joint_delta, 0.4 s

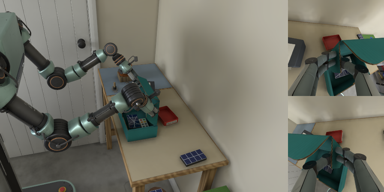R joints 26 -2 95 25 -84 85, 652 -116 184, 54 46 -71, 31 -89 -35, 0, tips 0 -9 146, 12 6 147, -12 7 146. L joints 26 -4 95 24 -84 85, 652 107 185, 54 -46 -70, -31 -89 35, 0, tips 0 9 146, 12 -6 146, -12 -7 146. Torso joints 762. Base. Camera 335 -926 836, 26 79 -56, 96 -29 4

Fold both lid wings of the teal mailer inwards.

R339474611500694418500t500517491i500487494m500487494 L338470607502699412500t500482490i500510496m500515493 B500500500
